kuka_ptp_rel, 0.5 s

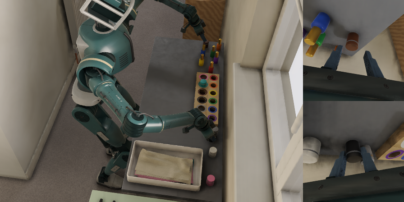R joints 90 48 -109 87 -95 43 -168, 590 -235 34, 41 24 -88, -50 86 0, 33. L joints 74 81 -84 106 63 -63 52, 483 462 74, 44 17 -88, -34 94 1, 50. Torso joints 366. Base. Camera 491 -1268 1399, -12 65 -75, 98 19 0

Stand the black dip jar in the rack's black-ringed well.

R: PTP_REL {A1 1.88, A2 1.61, A3 0.27, A4 2.94, A5 -0.94, A6 1.69, A7 2.30}
R: GRIP(0.0)
